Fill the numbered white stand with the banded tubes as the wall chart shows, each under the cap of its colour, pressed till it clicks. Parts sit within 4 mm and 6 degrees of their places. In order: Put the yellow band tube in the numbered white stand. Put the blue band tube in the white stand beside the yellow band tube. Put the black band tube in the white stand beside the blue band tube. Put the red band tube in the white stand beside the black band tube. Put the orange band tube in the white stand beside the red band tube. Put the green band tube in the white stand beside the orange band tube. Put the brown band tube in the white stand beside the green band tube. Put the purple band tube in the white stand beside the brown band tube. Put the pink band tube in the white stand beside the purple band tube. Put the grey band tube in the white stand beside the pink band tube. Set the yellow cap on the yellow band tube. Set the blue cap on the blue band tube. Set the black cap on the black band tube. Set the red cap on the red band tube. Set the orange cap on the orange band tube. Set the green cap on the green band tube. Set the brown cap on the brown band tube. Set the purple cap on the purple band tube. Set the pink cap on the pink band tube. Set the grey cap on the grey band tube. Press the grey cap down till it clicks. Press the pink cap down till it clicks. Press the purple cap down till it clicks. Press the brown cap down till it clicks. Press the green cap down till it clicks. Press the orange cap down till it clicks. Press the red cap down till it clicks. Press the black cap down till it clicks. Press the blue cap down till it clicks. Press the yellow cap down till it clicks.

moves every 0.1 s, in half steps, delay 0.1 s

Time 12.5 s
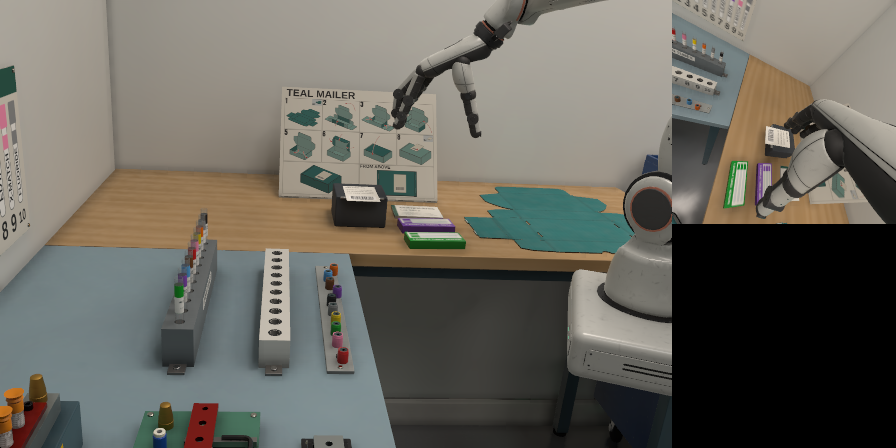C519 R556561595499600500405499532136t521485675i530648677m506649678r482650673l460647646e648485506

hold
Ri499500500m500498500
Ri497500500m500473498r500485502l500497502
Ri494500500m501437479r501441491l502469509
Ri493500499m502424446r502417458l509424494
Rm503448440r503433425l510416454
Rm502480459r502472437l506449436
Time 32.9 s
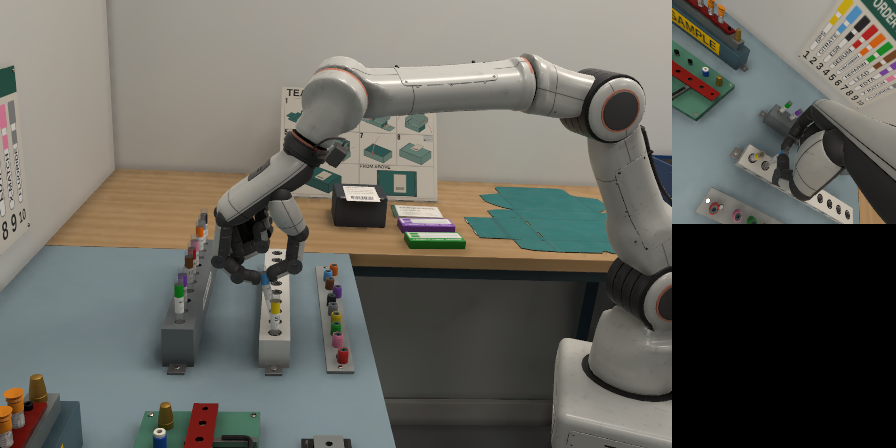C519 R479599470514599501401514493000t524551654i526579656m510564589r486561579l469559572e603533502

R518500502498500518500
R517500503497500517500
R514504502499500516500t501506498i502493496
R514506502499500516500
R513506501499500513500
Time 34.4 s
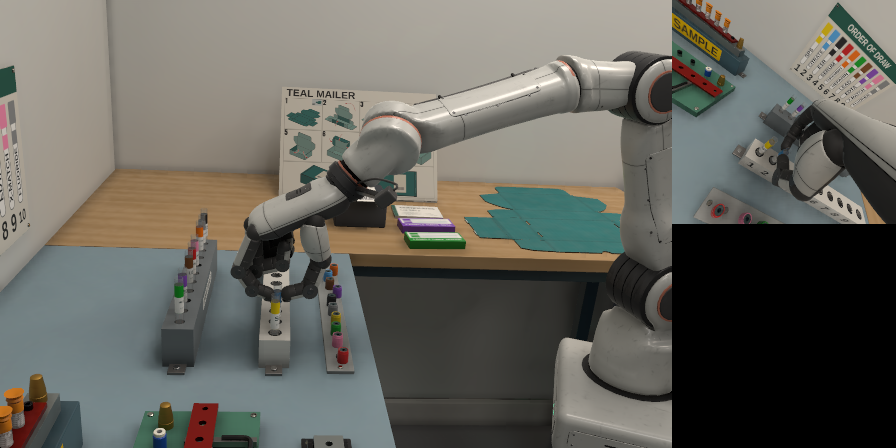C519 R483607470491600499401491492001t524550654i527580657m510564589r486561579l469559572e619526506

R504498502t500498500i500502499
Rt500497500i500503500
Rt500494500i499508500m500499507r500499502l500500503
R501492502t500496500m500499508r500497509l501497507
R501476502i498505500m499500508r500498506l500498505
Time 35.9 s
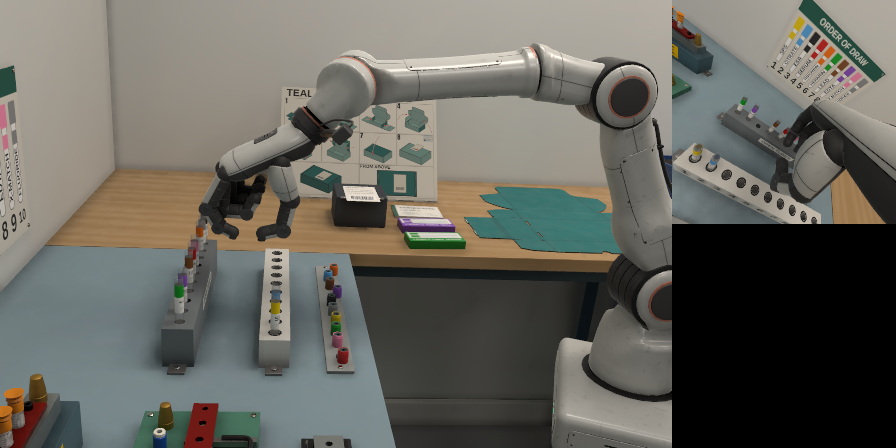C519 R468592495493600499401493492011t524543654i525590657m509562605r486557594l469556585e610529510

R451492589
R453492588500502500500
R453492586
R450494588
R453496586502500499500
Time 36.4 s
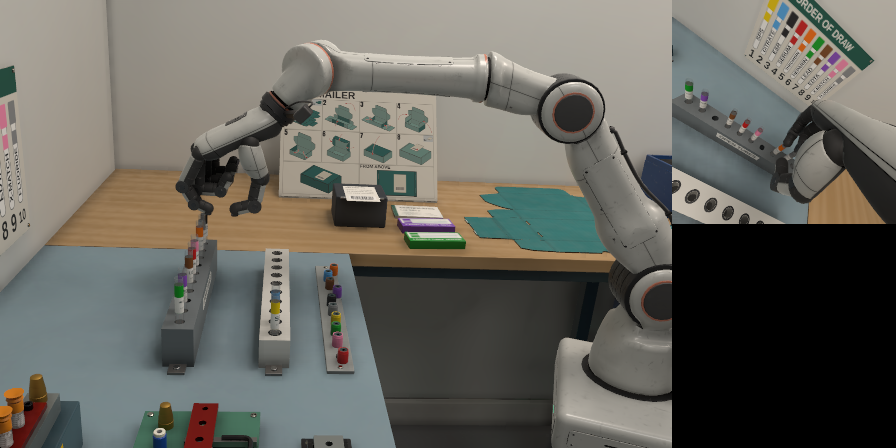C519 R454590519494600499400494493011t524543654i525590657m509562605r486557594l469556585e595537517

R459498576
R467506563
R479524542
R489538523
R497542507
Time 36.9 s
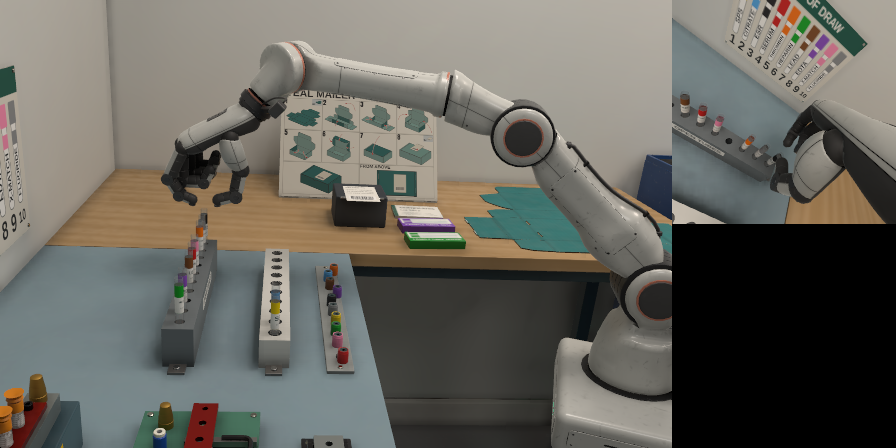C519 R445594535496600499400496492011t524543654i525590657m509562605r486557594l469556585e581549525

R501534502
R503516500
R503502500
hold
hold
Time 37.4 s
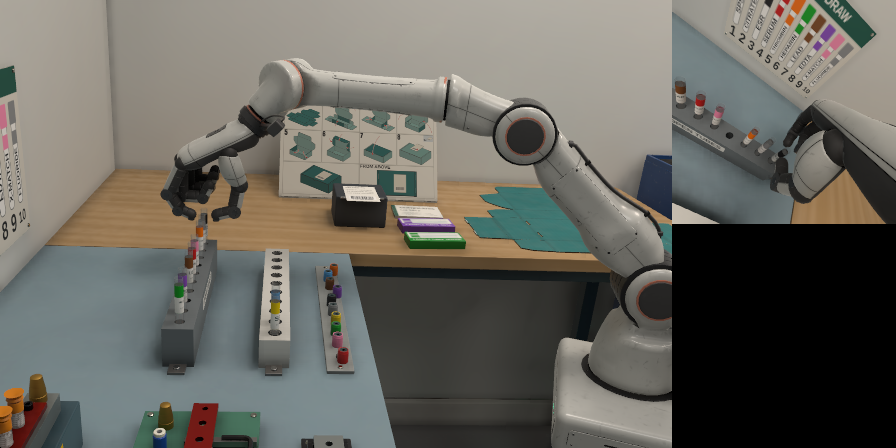C519 R445600536495600500400495493011t524543654i525590657m509562605r486557594l469556585e582549525

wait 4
R503498498
hold
hold
hold
R503500500t500503500i500496500
R503502500t500505500i500495500
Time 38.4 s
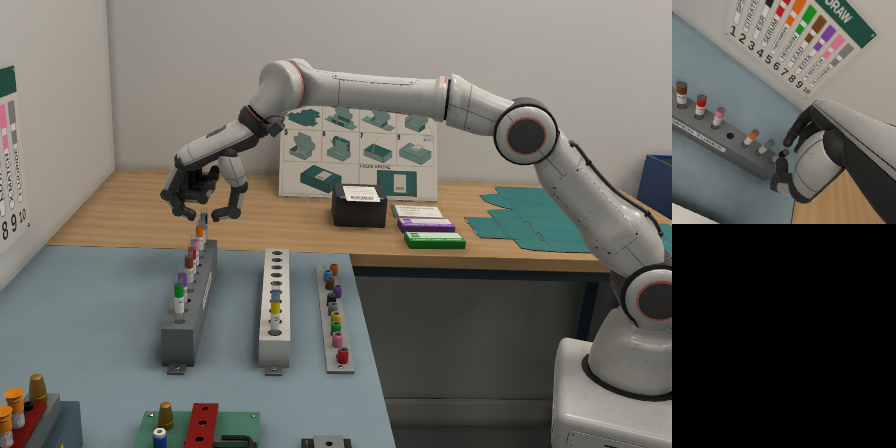C519 R445600535495600500400495493011t524544654i525590657m509562605r486557594l469556585e582548524

Ri500495500
Ri501495500
Rt500502501i501495500
Ri501495500
Rt500503500i500495500
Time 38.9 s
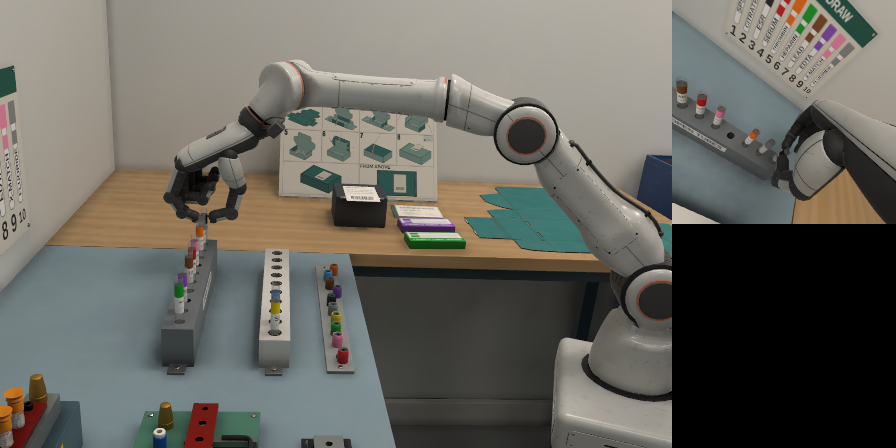C519 R445601535495600500400495493002t524549655i526583657m509562605r486557594l469556585e582548524

R503494500t500504500i500495500
R503476500t500501499i500498499
R503456500t501503498i501496497m500500498r499501498l501500498
R506440498t501506496i501494495m500500495r500500496l501501496
R514440492499500498500i501493496r500500496
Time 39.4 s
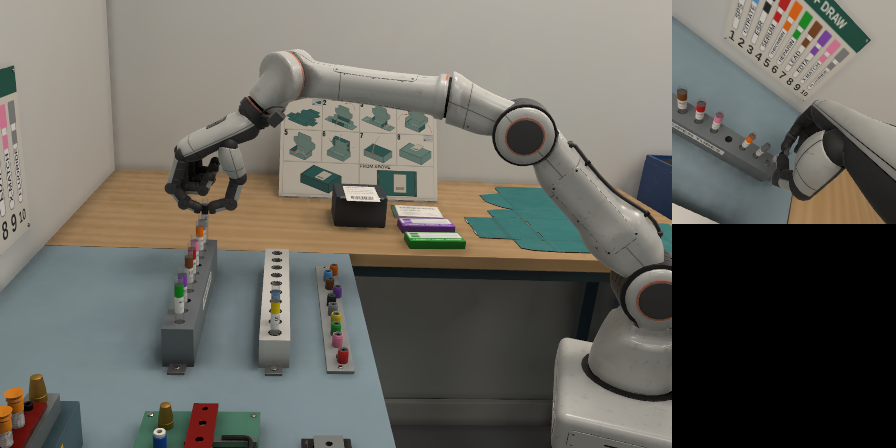C519 R445595535495600500400495493000t524550655i526580657m509562604r486557593l470556583e581549525

R536458474499500496500t501507497i501493497m500500495r500500496l501501496
R555482453501500492500m500500496r500500496l501501497
R559496428501500492500m500500496r500500496l501501497
R550502412500500490500m500500496r500501496l500501497
R544508400500500490500m500500496r500501496l500500497
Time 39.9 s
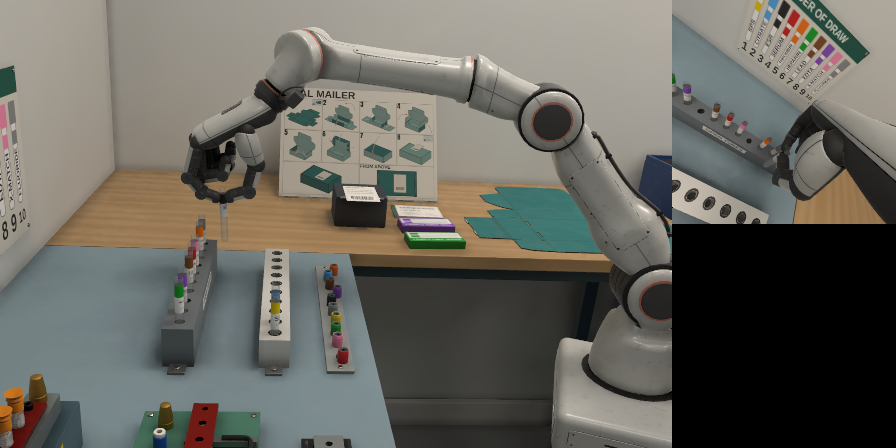C519 R456588523500600500400500493000t524551654i526579656m509562596r486557586l470558577e589541520

R537506397501500492500m500500496r499501496l500501497
R537506397501500492500m500501496r499501497l500501497
R536506400501500492500
R539508403500500490500m500502498r500502498l500501498
R540508412499498491500
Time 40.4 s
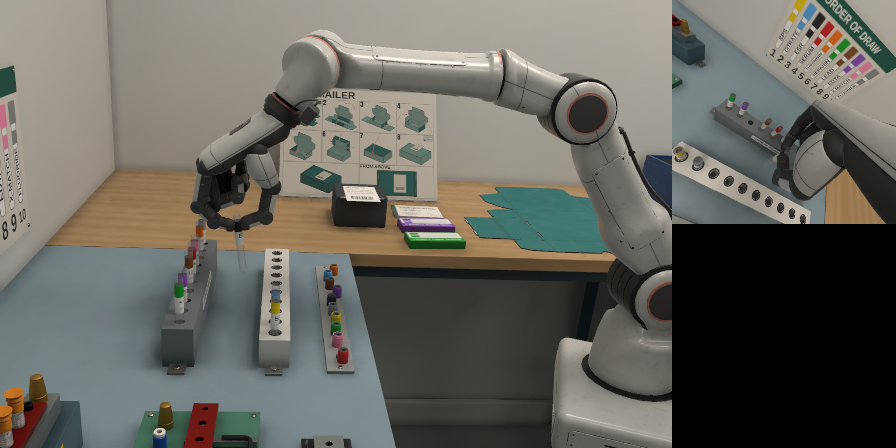C519 R466590495507600501400507493000t524551654i526579656m509563590r486559581l469559573e596536510

R541514431500498493500
R546516447499500496500r499502499
R545518463499500496500
R538516475
R525510487
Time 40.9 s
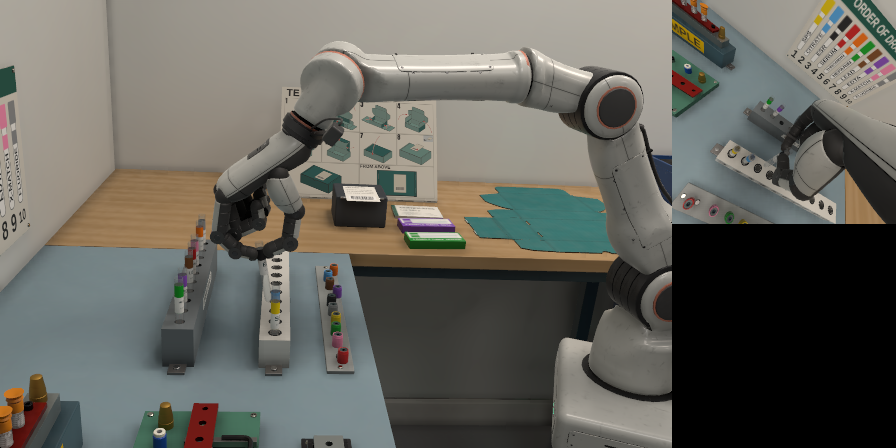C519 R478595480512599501401512493000t524551654i526579656m509564589r485561579l469560572e603532505

R510502497499500498500
hold
R501498502
hold
hold
hold
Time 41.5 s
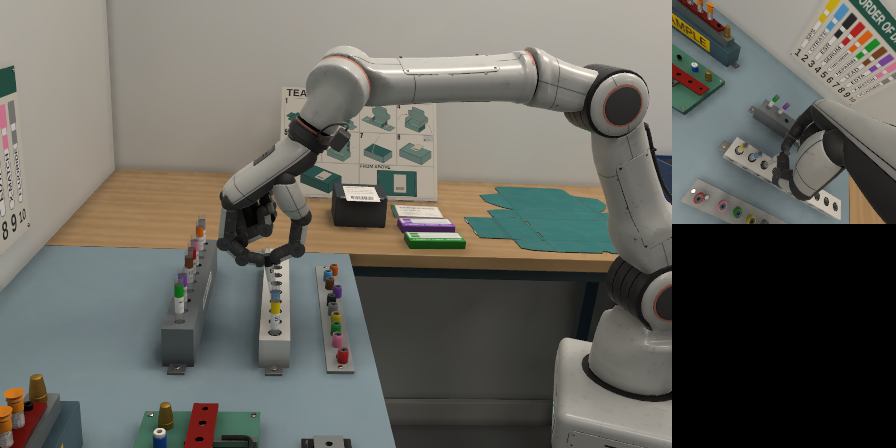C519 R479596478513599501401513493000t524551654i526579656m509564589r485561579l469560572e605531505

R503500500
R504504499
R504506499
R503506500
R501504502
R501502502
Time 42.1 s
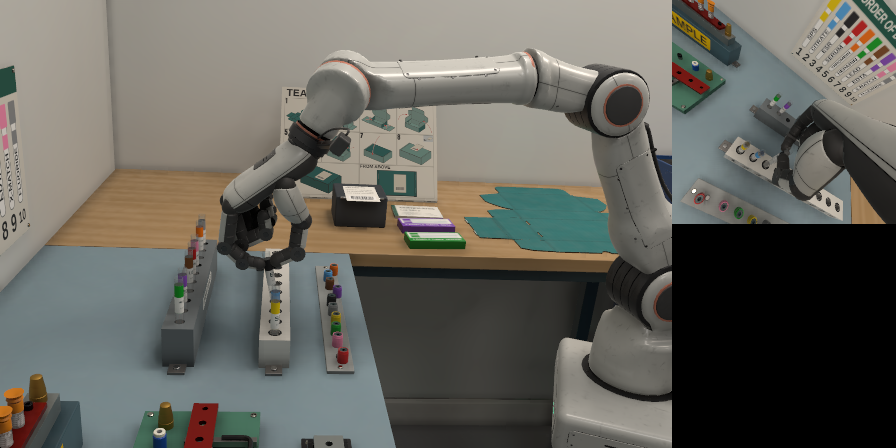C519 R480598478513599501401513493000t524551654i526579656m509564589r485561579l469560572e605531505

R501502502
R501502502
R503504500
R504504502500500503500
R508502501500500507500
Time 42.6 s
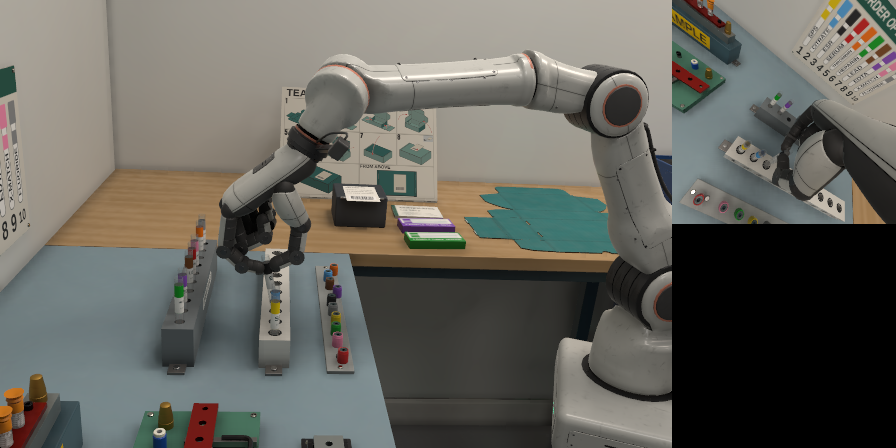C519 R479599478513599501401513493000t524551654i526579656m509564589r485561579l469560572e605531505

R513500501499500513500
R517500500499500516500
R517504500499500516500
R516504501499500516500
R513506501501500514500
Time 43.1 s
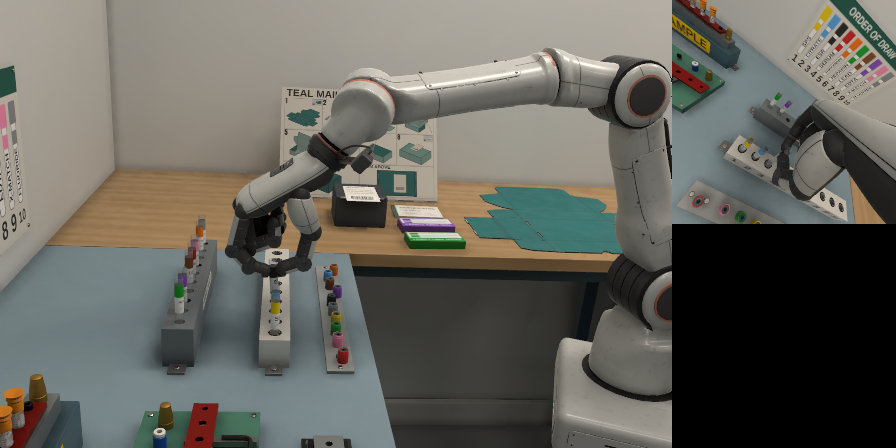C519 R482601478501600500400501493000t524551654i526579656m509564589r485561579l469560572e613528506

R511508502501500512500
R508510501500500507500
R507508503
R504508502
R503510500
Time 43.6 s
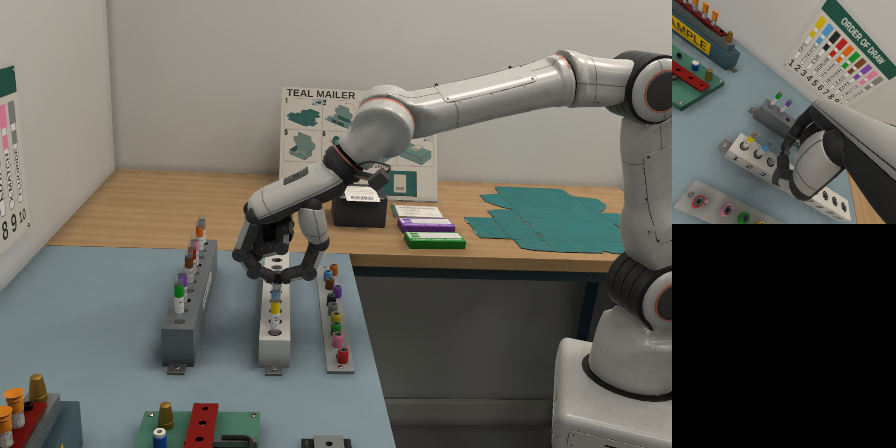C519 R483603478494600501400494493000t524551654i526579656m509564589r485561579l469560572e619526507

R503510500
R503508500t501504499i501496498
R504508502t500501500i500499500
R502506503t500499500i500501500
R501502502t500498500i500502500
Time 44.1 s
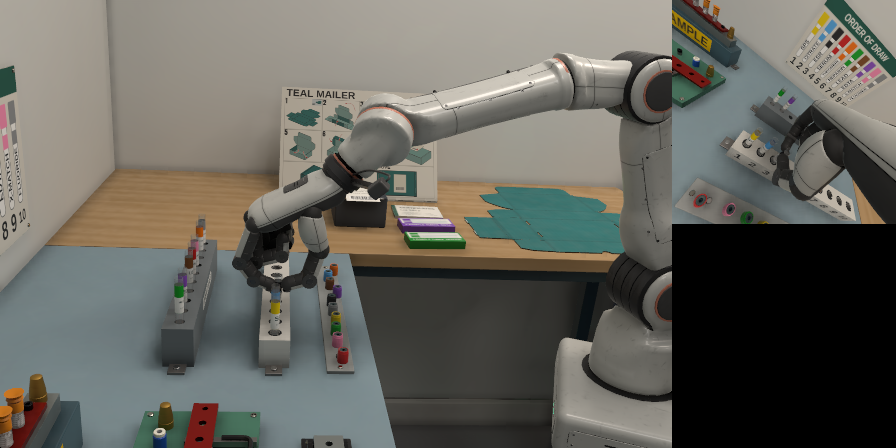C519 R483606478494600501400494493000t524550655i526580657m509564589r485561579l469560572e619526507

Rt500498499i500502499
Rt500497499i499502499
Rt500493500i499508500m500499505r500499502l500499502
R504494502t500496500m500498510r500497509l501497507
R504476502t500498501m500497511r501498506l500498505
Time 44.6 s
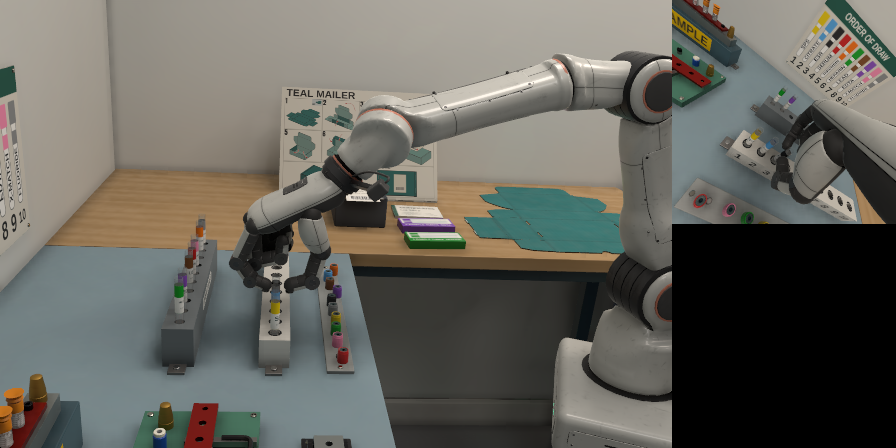C519 R483606478494600501400494493010t524544654i525586656m509563593r485560581l468559573e619526507

R500456503m500500508r501496506l501498507
R492438506m499500506r500497505l501499506
R479434512l501499505
R450452523r500500503
R424474535r500501502l501499501
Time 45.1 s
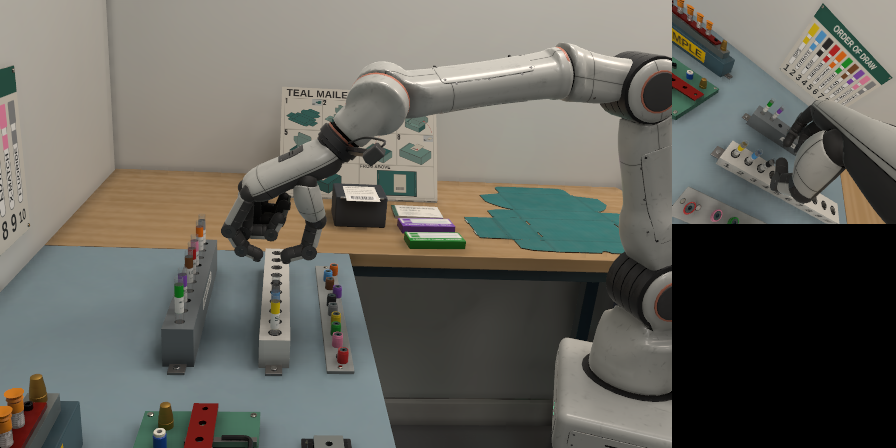C519 R480593480494600501400494493011t524543655i525590656m509561604r486555591l469556583e618526507

R407490542r500501502
R404490545498498501500r500501502l500500501
R407490545
R416494541498500501500
R443514527
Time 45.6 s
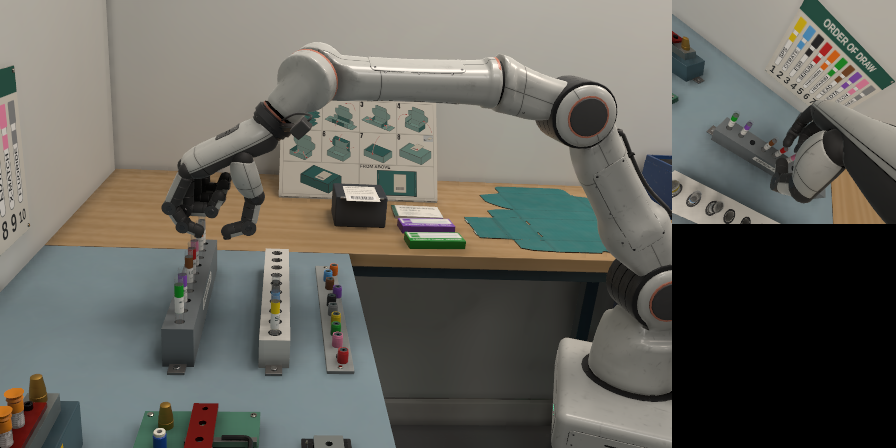C519 R455590490496600500400496492011t524544655i525590657m508561605r486557594l469555585e595537508

R467536516
R487542507
R500538503
R503522500
hold
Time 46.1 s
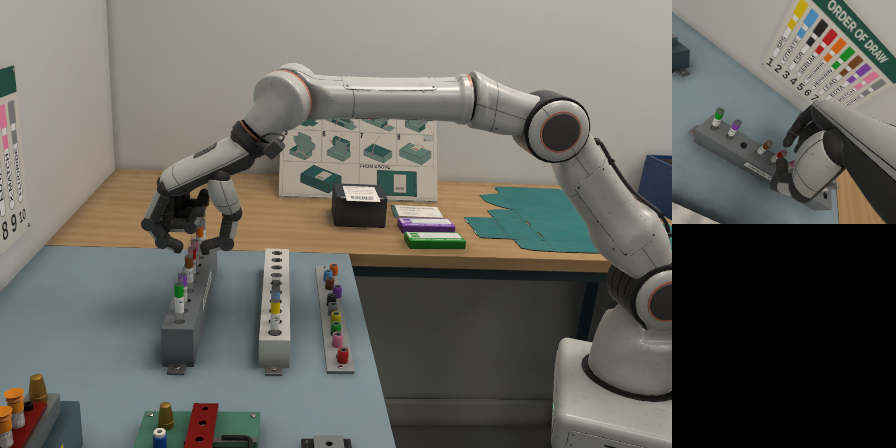C519 R448600493495600500400495492011t524544655i525590657m508561605r486557594l469556585e587543509

hold
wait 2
R502500503t500505500i500495500
R502502503
Rt500504500i500495500
Rt500503500i500495500
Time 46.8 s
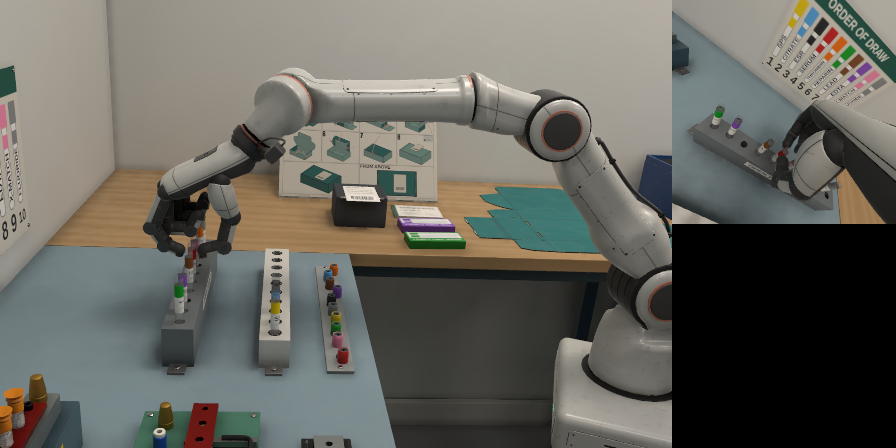C519 R448600493495600500400495492005t524548655i525586657m508561605r486557594l469556585e587543509

Ri500495500
Rt500503500i501494500
Rt500504500i501494500
R503494500t500500499i500498499
R503480500t501503498i501497497m500501499r500501498l501500498
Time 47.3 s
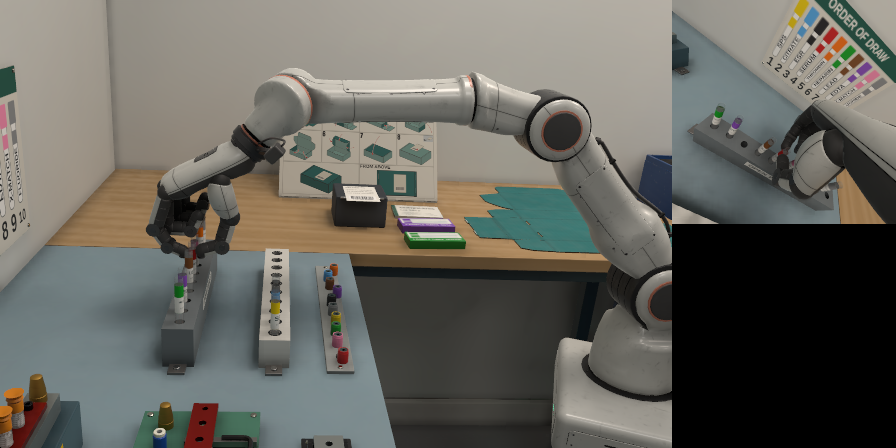C519 R448600493495600500400495492000t524551656i526581658m508561604r486557594l469556585e587543509

R503460500t501506496i501494495m501500495r500500496l501501496
R506444501t501507496i501493496r500500496
R514440499t501507497i501493497m500500495r500500496l501501496
R537462493500500493500m500500496r500500496l501501497
R562486487501500487500m500500496r500500496l501501497
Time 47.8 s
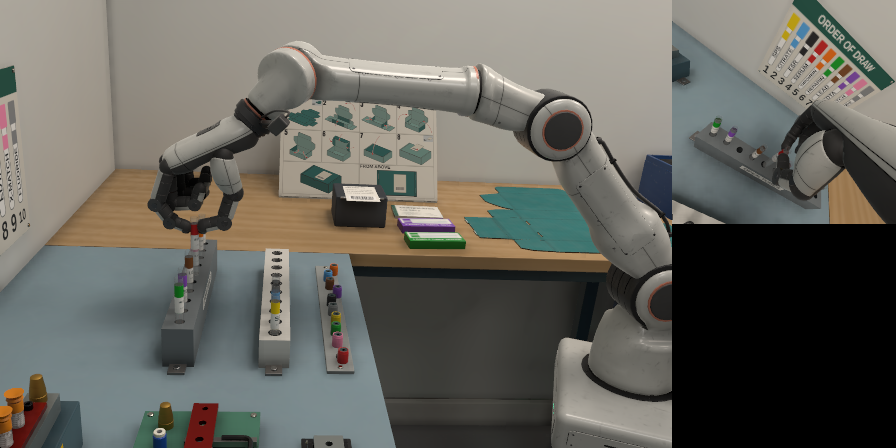C519 R450589493495600500400495492000t524551654i526580656m509562598r486557588l470557580e587542509

R582506483502500482500m500500496r500501496l500501497
R593510482502500482500m500500496r499501496l500500497
R587516484502500482500m500500496r499501496l500501497
R574520486501500484500m500501496r499501496l500501497
R556526489501500487500
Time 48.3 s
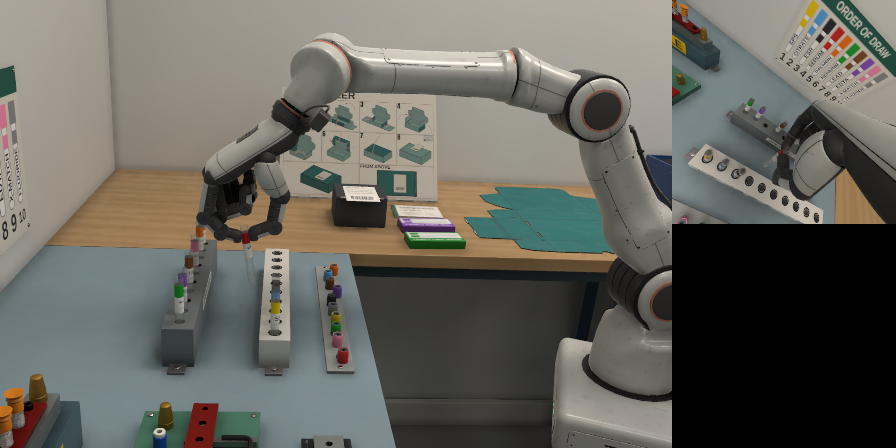C519 R472592488509600501401509493000t524551654i526580656m509562592r486558582l469558575e600534508

R541524492m500502498r500502498l500501498
R525514497499500496500
hold
Rr499502499
hold
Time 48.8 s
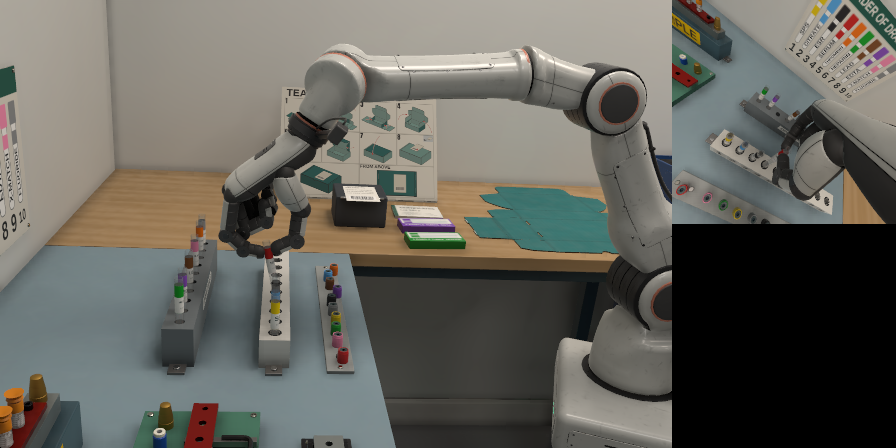C519 R479596487514599501401514493000t524551654i526580656m509564589r486560580l469560572e605531508

hold
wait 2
R501500502
R501504504
R501506504
R502506503
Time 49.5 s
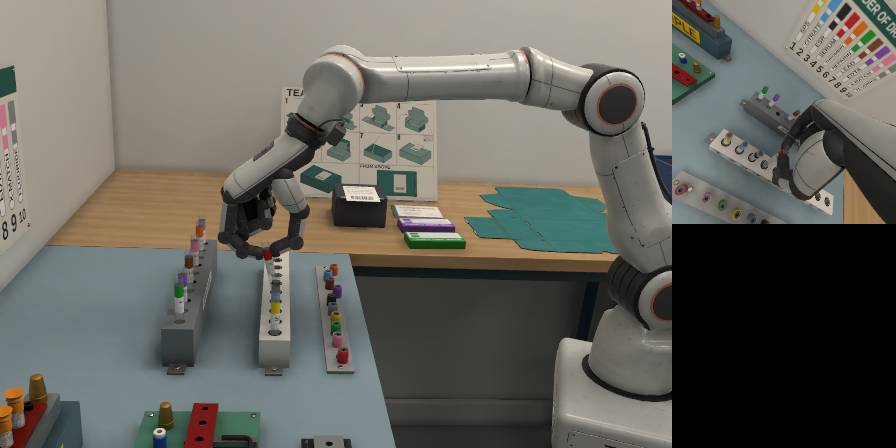C519 R479597487514599501401514493000t524551654i526580656m509564589r485561579l469560572e605531508

R503504500
R503502500
R501502502
R501502502
R504502502
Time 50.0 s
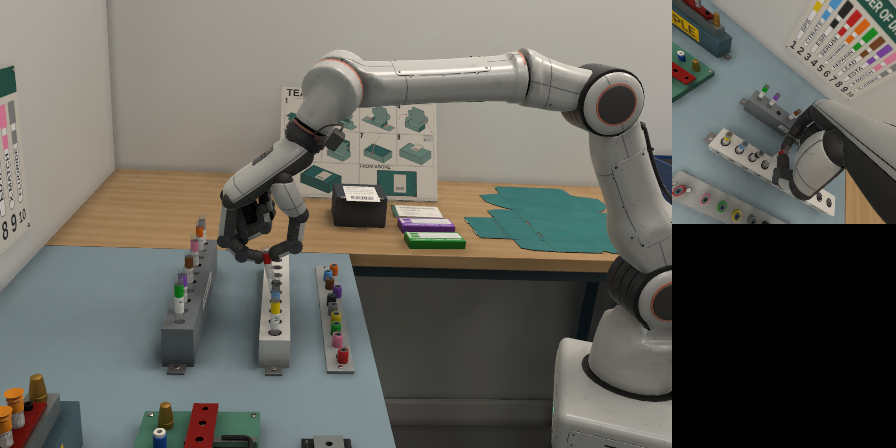C519 R478599487514599501401514493000t524551654i526580656m509564589r485561579l469560572e604531508

R508502501499500506500
R511502502500500510500
R516500501501500514500
R517502500500500517500
R516502501499500516500
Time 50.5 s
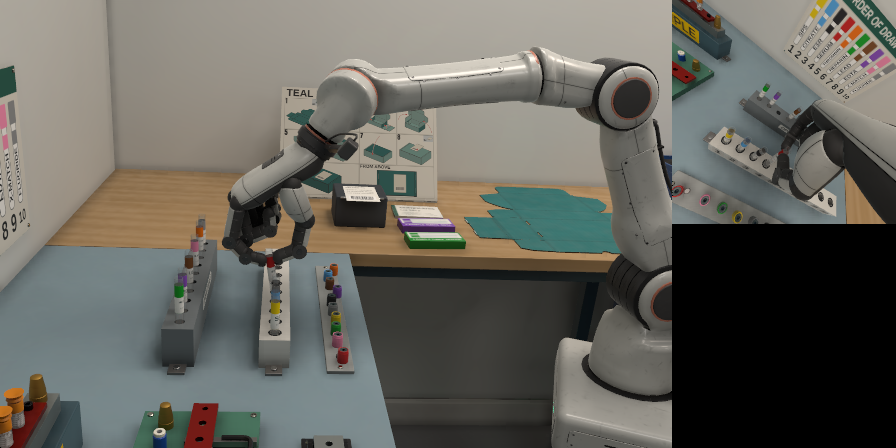C519 R480600487506600501400506493000t524551654i526580656m509564589r485561579l469560572e610529508

R516504501499500516500
R514506502499500513500
R513506501498500511500
R508508501499500508500
R507508503500498507500
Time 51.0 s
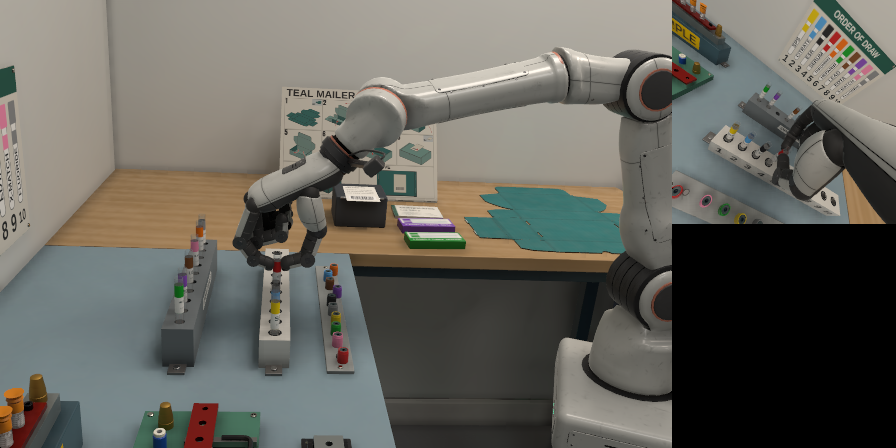C519 R482602487494600500400494493000t524551654i526580656m509564589r485561579l469560572e620525509

R504510502
R504508502500500500500
R503510500
R503510500t501504498i501496498
R501508502t500501500i500499500
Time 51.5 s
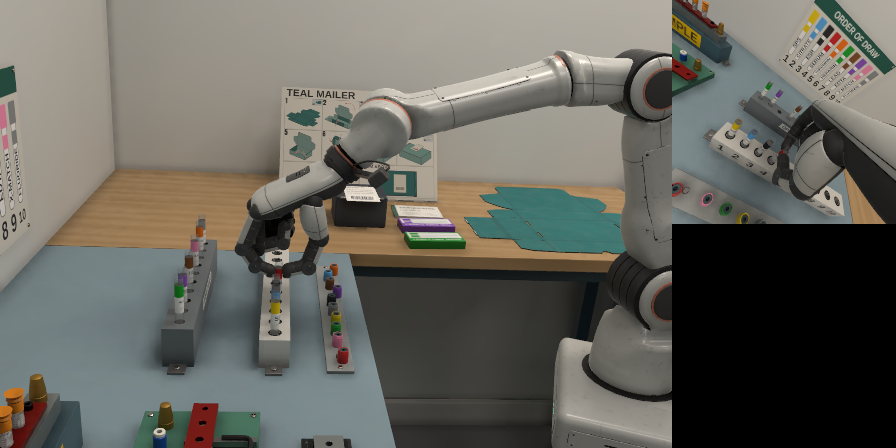C519 R483605487492600500401492492000t524551654i526580656m509564589r485561579l469560572e621525509

R501506502t500499500i500501500
Rt500499500i500501500
Rt500498499i500502499
Rt500497500i500502500
Rt500493500i499508500m500499504r500499502l500499502
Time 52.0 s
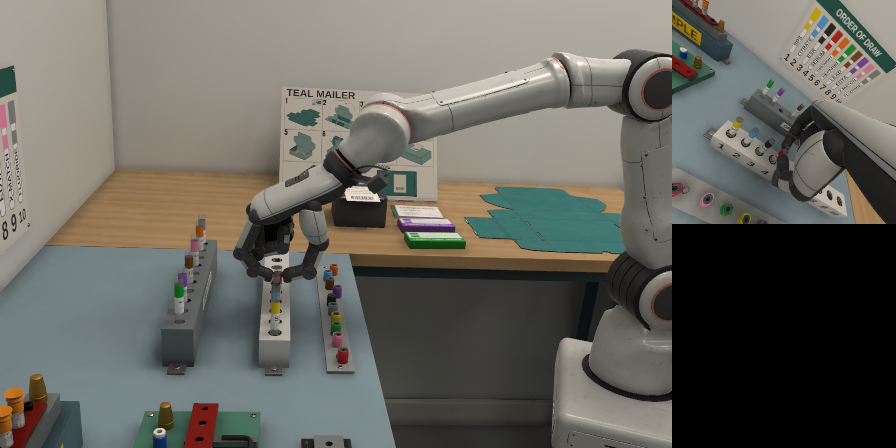C519 R482606487492600500401492492003t524549654i526582656m509564589r485561579l469560572e620525509

Rt500495500m500498509r501495505l501497507
R503482500t500497500m500497511r500497508l501498505
R501462502m499499510r500499505l501498507
R497440507m499500506r500500503l501499506
R489434515m500501504r500500503l501498504
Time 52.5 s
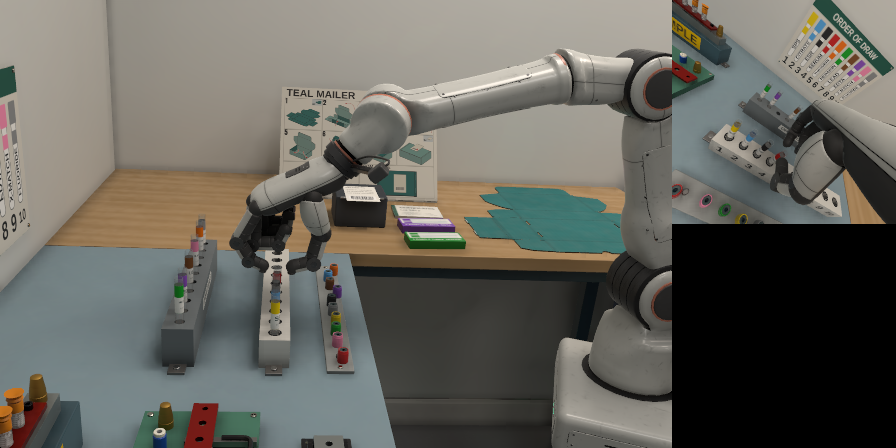C519 R482601487492600500401492492011t524543654i525590657m509561602r486557587l469556580e621525509

R466448535r500500503l501500502
R441472552r500500503l501500502
R426488565499500498500r500500503
R423492571499500498500r500500503
R423490571499502498500
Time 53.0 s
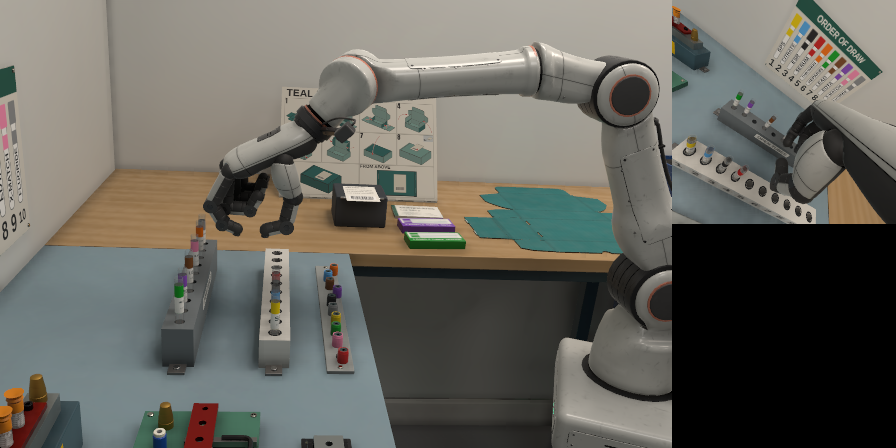C519 R469592499494600500401494492012t524543654i525590657m509562605r486557592l470556585e611528511

R423490571r500500502
R427492567500500500500r500500501
R433496561
R451512545
R473532527
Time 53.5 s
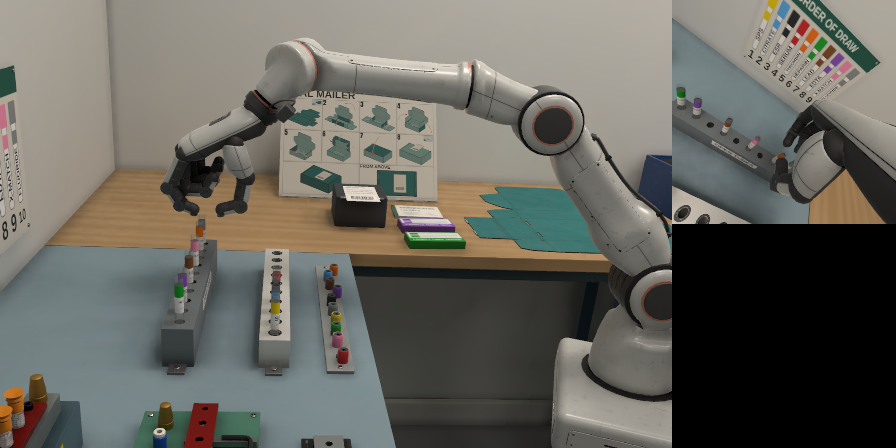C519 R449591516496600499400496492012t524543654i525590657m509562605r486557594l470556585e588542517

R488540511
R498540504
R503524500
hold
R503496500
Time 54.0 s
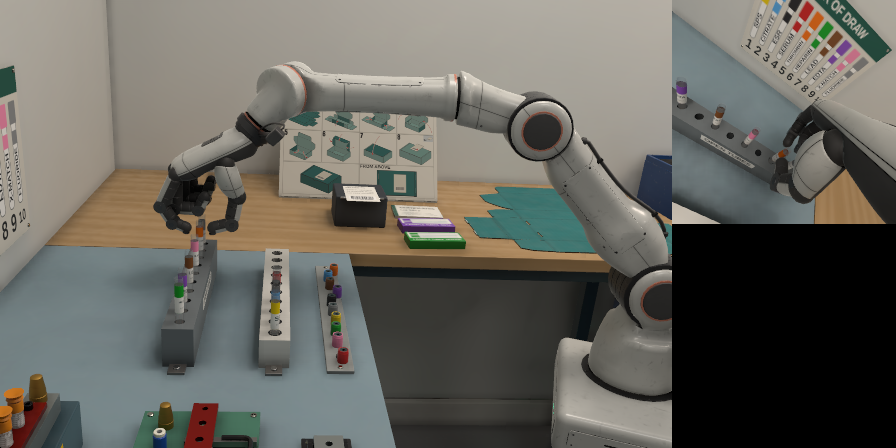C519 R446600519495600499400495492012t524543654i525590657m509562605r486557594l470556585e585545518

hold
hold
hold
R503500500t500501501i500498500
R502502503t500505501i500495500
R502502503i500495500
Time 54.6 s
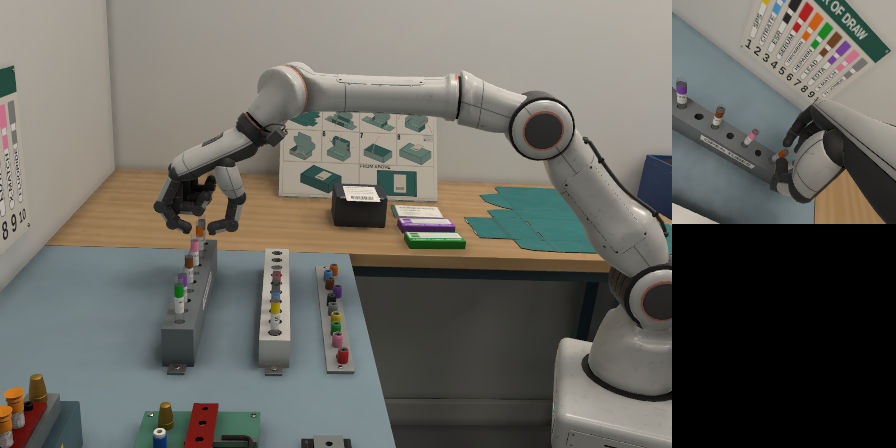C519 R446600518495600499400495492011t524544655i525589657m509562605r486557594l470556585e585545518

Rt500504500i500495500
Rt500503500i501495500
Ri501495500
Rt500503500i501495500
R503494500t500500499i500498500
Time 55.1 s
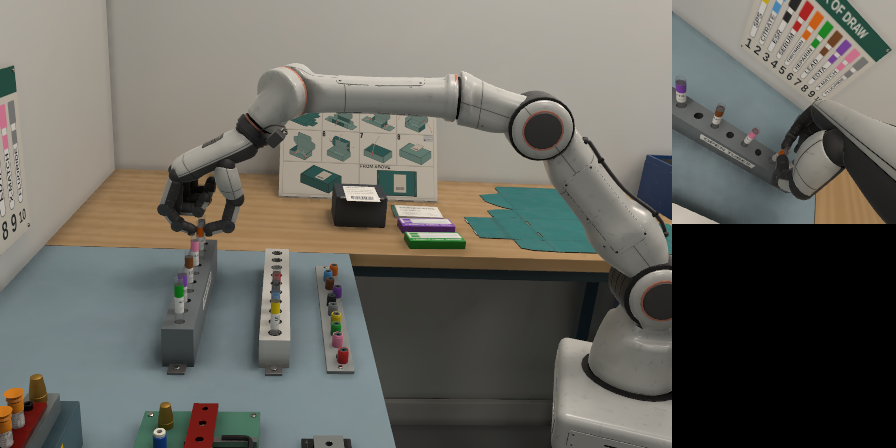C519 R446601519495600499400495492001t524550655i526582657m509562605r486557594l470556585e585545518

R503478500t500502498i500498498r500500499l500500499
R503460500t501505497i501495497m500500496r500500496l500500496
R504444499t501507497i501494496r500500496l501500496
R512440496m500500495r500500496l501501496
R530456483501500494500t501507497i501493497m500500495r500500496l501501496
